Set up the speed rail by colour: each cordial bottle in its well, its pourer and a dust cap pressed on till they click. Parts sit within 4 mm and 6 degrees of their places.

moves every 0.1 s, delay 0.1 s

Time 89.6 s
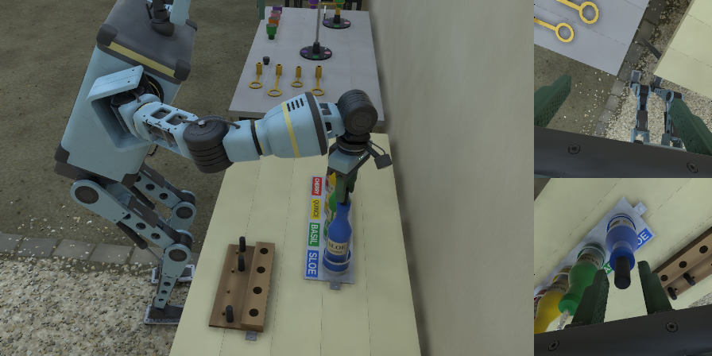C539 R546673453500600500440500420034e471639453 L496644663499600500505500400110e428596698

hold
hold
R500485500
R498472500
R484477498
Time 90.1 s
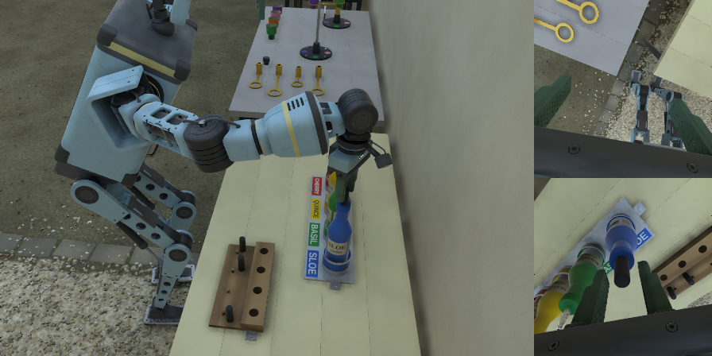C539 R545669452500600500439500420034e472636455 L496644663499600500505500400110e428596698

R468492493500501500500
R458510487
R456524484500501500500
R458532482501501500500
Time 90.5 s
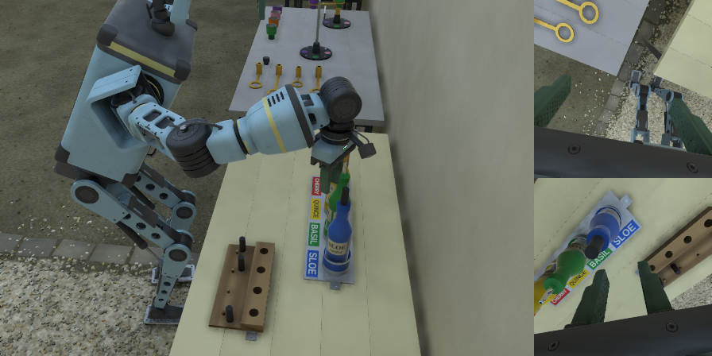C539 R531668449501600500439500421034e456641442 L496644663499600500505500400110e428596698

R461534481501501501500
R462534479501502501500
R463534476
R465535474500501500500
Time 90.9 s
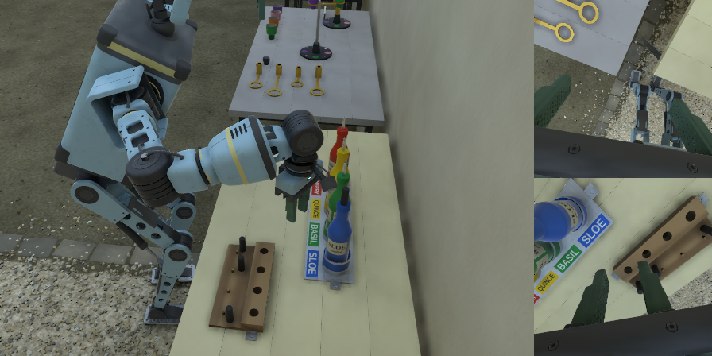C539 R516681441500600500437500422034e442648435 L496644663499600500505500400110e428596698

R467535473500501500500
R468534472
R468534471500501500500e466510496
R468534470e468511498 Le500501499
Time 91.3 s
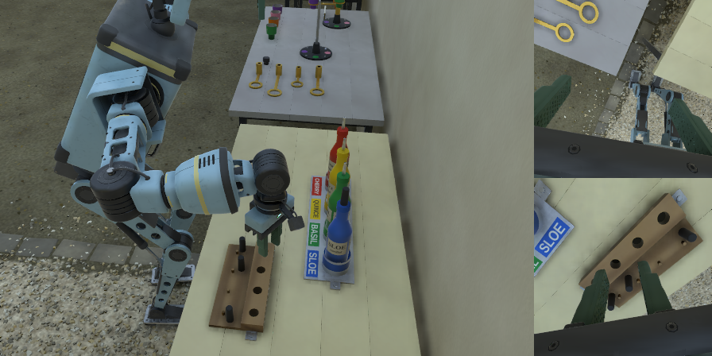C539 R499698428501600500436500423034e421654431 L496644663499600500505500400110e428597698

R469533470500502500500e471510501
R471530472
R473527475500501501500
R478520481500501501500
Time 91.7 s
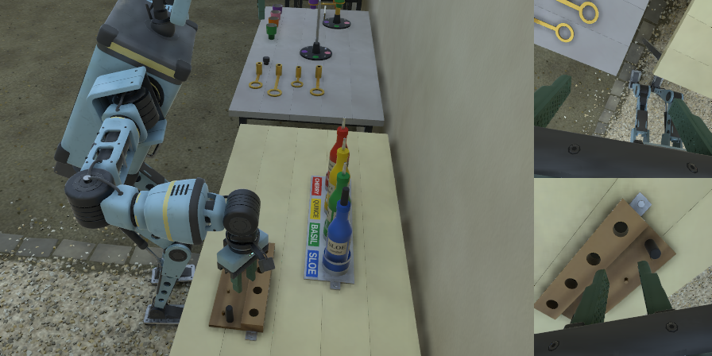C539 R486712415500600500434500425034e409658431 L496644663499600500505500400110e428596698

R485513488500501500500
R492506495
hold
R500500500
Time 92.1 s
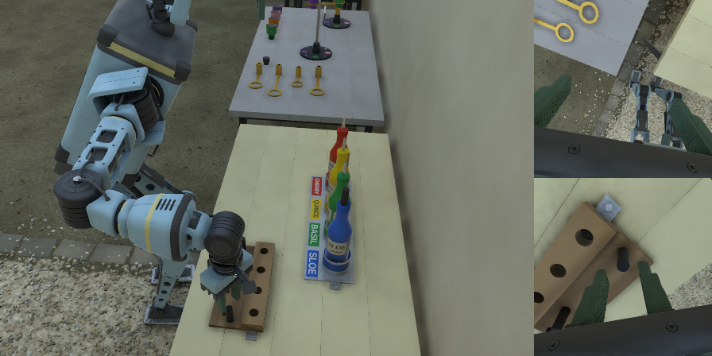C539 R480717411500600500433500426034e406658431 L496644663499600500505500400110e428596698

hold
R500502500
R500512500
R500522500
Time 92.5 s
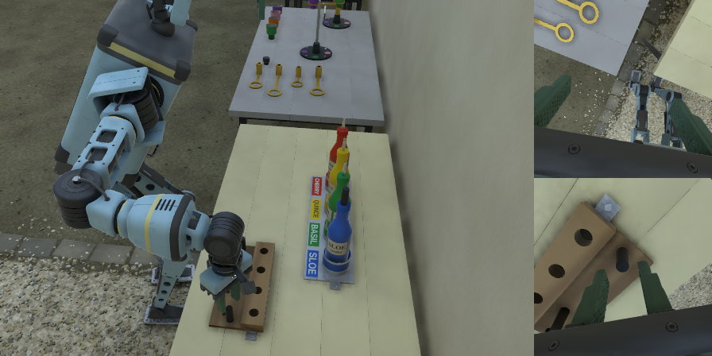C539 R480718411500600500433500426034e406658431 L496644663499600500505500400110e428596698

R500521500
R500515500
R500508500
hold
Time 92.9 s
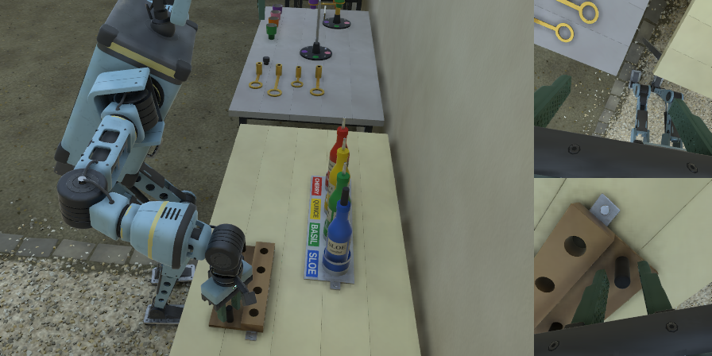C539 R480726410500600500433500426034e407658431 L496644663499600500505500400110e428596698

hold
R500500500500500500466
hold
hold
hold
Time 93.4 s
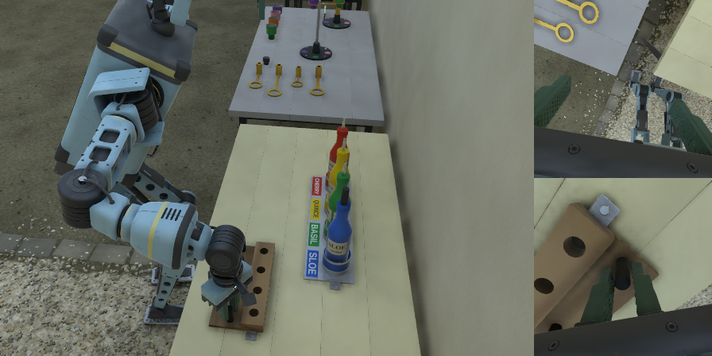C539 R480727410500600500433500426016e407658431 L496644663499600500505500400110e428596698

hold
hold
R501487500e498504501
R502474501
R508466507
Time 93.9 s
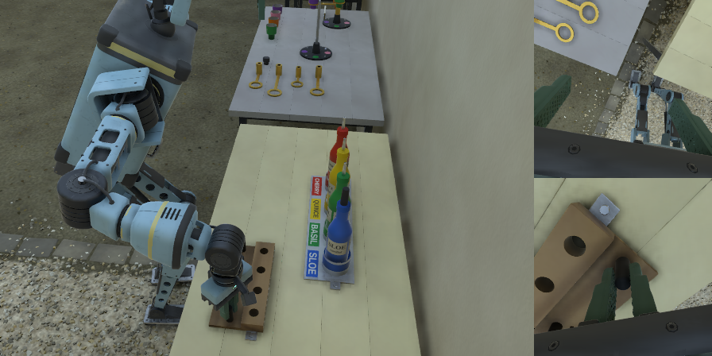C539 R480724410500600500433500426016e407658431 L496644663499600500505500400110e428596698

R514461515
R521460521
R524461524
R526462526
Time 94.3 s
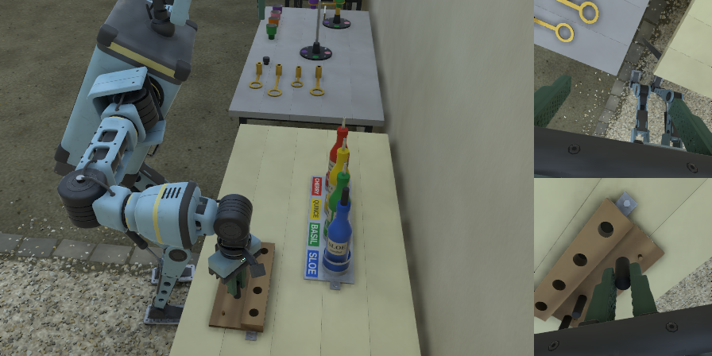C539 R486708416500600500433500426016e410657431 L496644663499600500505500400110e428596697

R527463526
R528464527
R529466529
R530468530
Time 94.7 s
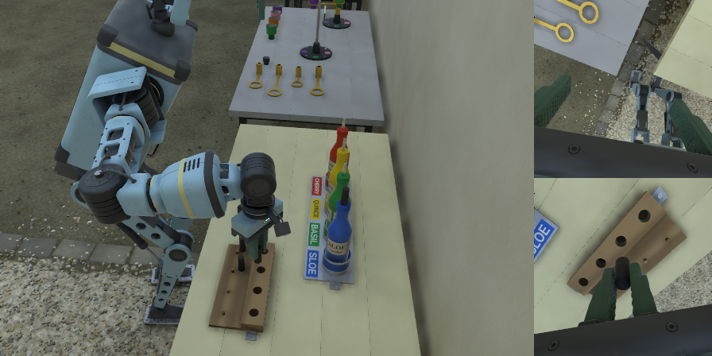C539 R499689429500600500433500426016e427652431 L496644663499600500505500400110e428596697

R531469530
R531471531e537485510
R532472532e536483513
R533474533e538482516
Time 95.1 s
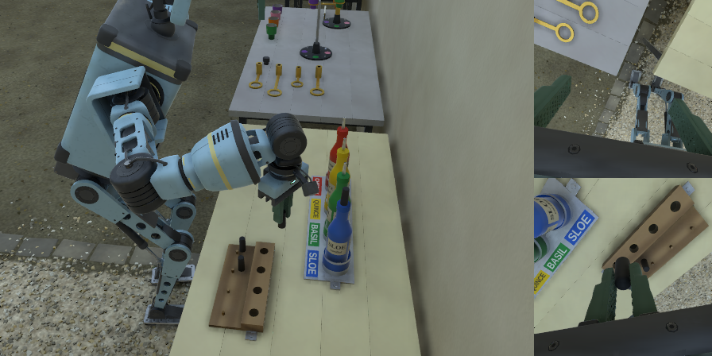C539 R513675443500600501433501425016e443646436 L496644663499600500505500400110e428596698

R533476533499501500500
R534478534
R535481535500500499500
R536485536e534482527
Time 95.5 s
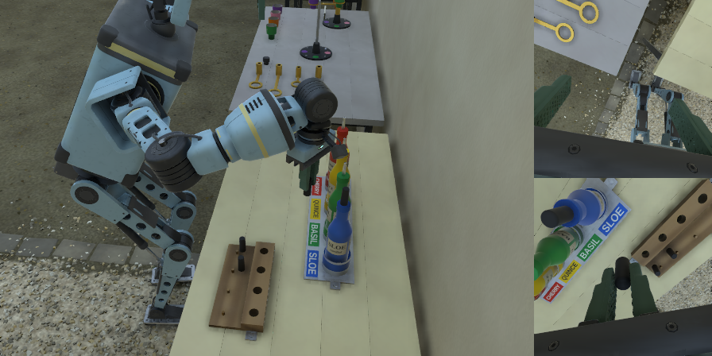C539 R528665458500600500433500426016e461639445 L496644663499600500505500400110e428596697

R536488536e532479530
R534490534
R530494530
R523498523
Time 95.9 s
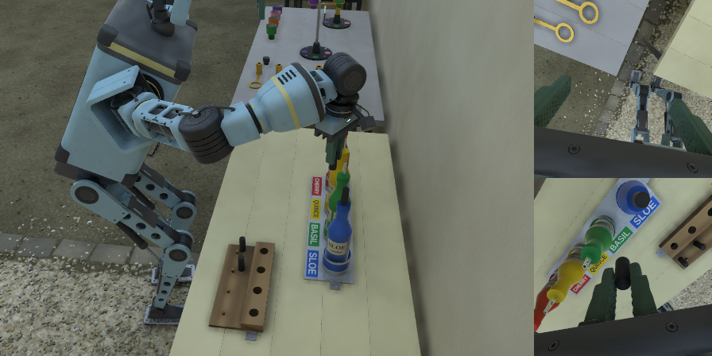C539 R544660474500600500433500426016e475632459 L496644663499600500505500400110e428596697

R515499515
R507499507
R502500502
hold
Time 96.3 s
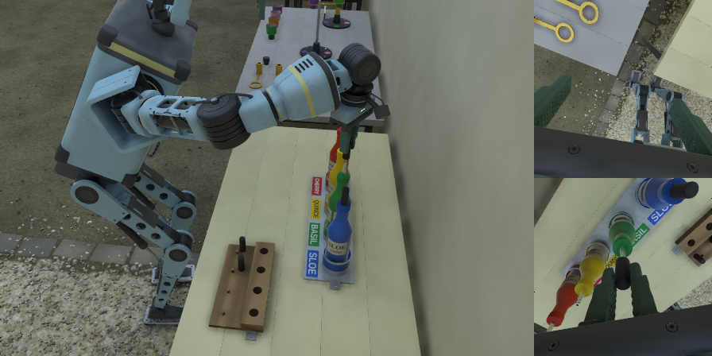C539 R549659479500600500433500426016e478631463 L496644663499600500505500400110e428596697

hold
R499507500
R498514500
R499516499
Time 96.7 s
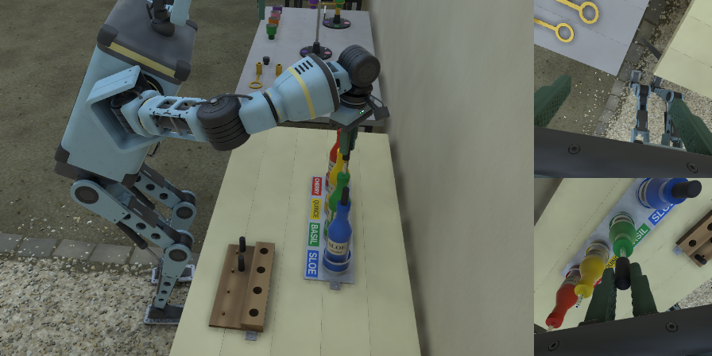C539 R549663479500600500433500426016e478633462 L496644663499600500505500400110e428596698

R500514499
R500513500
R500514501
R500514500
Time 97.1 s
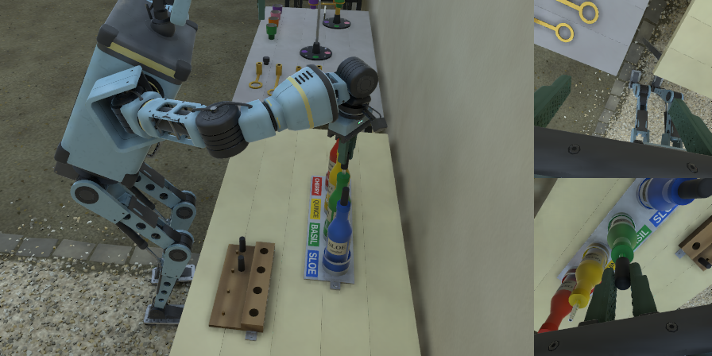C539 R549668479500600500433500426016e477635461 L496644663499600500505500400110e428596698

R500514500
R500514500
R499513500
R499513500
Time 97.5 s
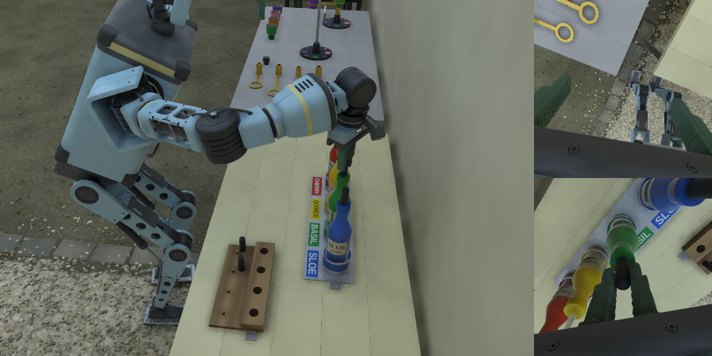C539 R549673479501600500433501426016e477638459 L496644663499600500505500400110e428596698

R500516499
hold
hold
R500508499
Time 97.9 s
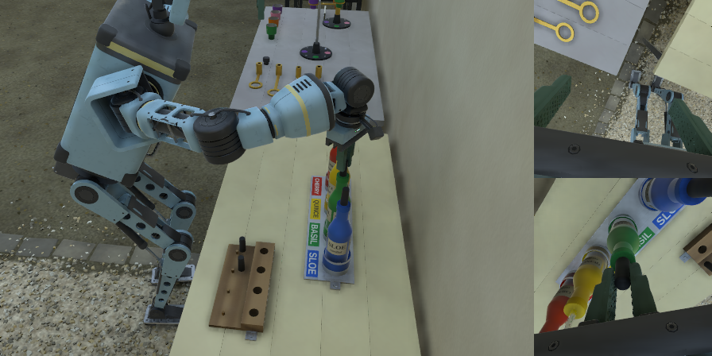C539 R549673479502600500433502426016e477638459 L496644663499600500505500400110e428596698

R500501499500500502518
R500500499
hold
hold
